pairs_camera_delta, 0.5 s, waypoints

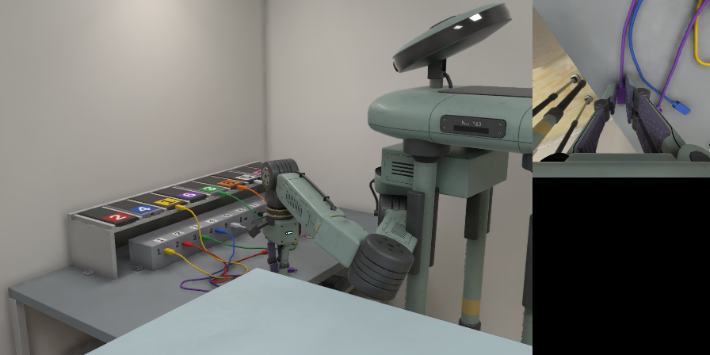R 34 232 1378, 1 97 24, -43 -21 88, 12. Base. Camera 570, -2 -97 -23

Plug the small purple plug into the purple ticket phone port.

position x=-17 y=-106 z=-5 rotation rx=-0.5 ry=-23.6 rz=-6.1 grip=-12 | base forward=+0 left=+0 turn_left=+0.0
